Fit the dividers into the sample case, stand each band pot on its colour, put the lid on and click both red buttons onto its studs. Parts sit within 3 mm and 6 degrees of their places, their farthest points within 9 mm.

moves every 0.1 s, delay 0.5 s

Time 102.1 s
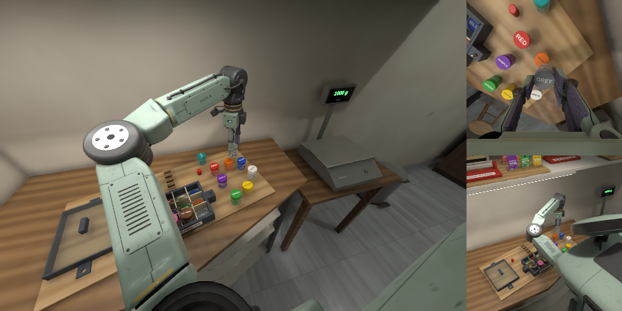C540 R500593380500600501529499596037e441549314

R479501451e473502459
R479501452e475505458
R479501452e477507456
R481503456e481508459
R483505462e485510465
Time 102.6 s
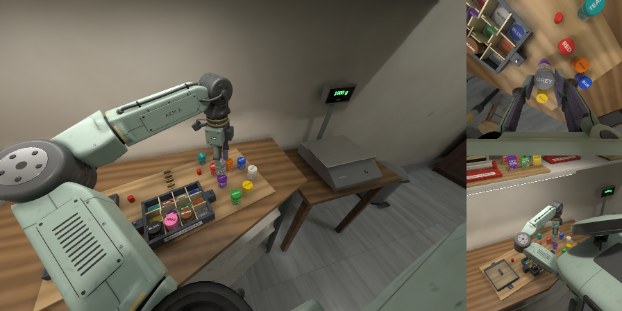C540 R488593354500600501529499596037e423548293

R488508473e489509474
R493509484e493508484
R497506493e497504493
hold
hold
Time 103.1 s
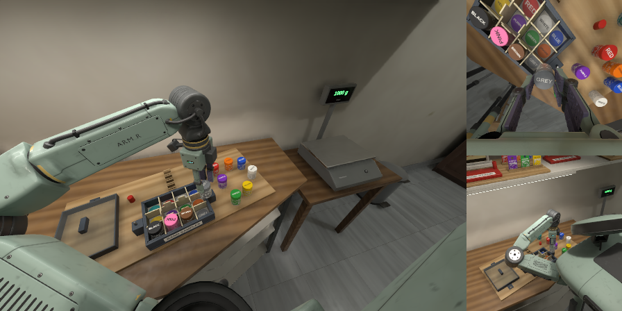C540 R478594330500600500528500596037e412551271

hold
hold
R501508501
R501517501
R500523500
R500523500501500499500e496512497
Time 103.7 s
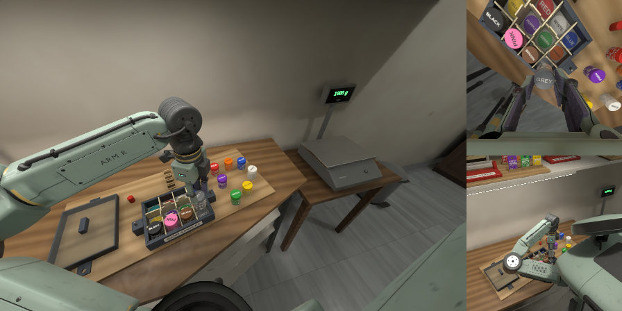C540 R476597326500600500528500596037e410553267

R500522500e497510497
R500519500e498508499
R500513500
R500508500
hold
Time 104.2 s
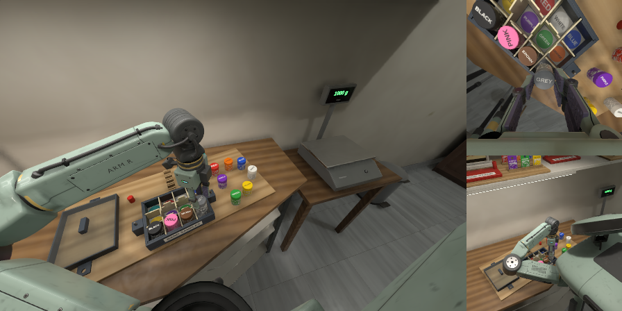C540 R476606326500600500529500596037e409558267

hold
hold
R500500500500500500513
hold
hold
